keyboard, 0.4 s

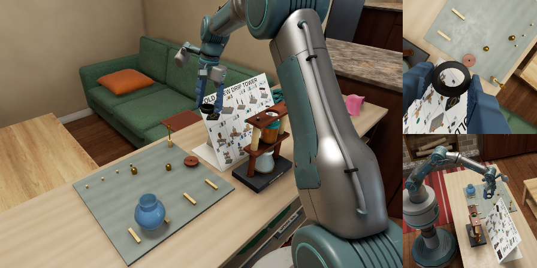R -2 426 814, -17 98 -3, -86 -14 48, 57. Base. Camera 713, 0 56 83, 100 0 0

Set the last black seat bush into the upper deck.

> d100 r29 s7 k2 e10 j2 x6
